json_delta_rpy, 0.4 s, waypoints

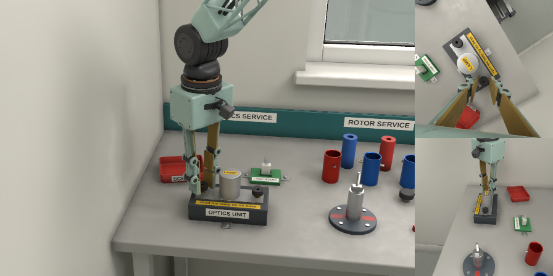R 733 -567 82, 0 0 -100, 67 75 0, 33. Base. Camera 572 499 745, 12 -88 -46, -99 -14 0

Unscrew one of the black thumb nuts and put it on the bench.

{"arm": {"position": {"x": 0.2, "y": 0.1, "z": -0.1}, "rotation": {"roll": 0.0, "pitch": 0.0, "yaw": -4.5}, "grip": 0.12}, "base": {"forward": -0.2, "left": -0.1, "turn_left": 0.0}}
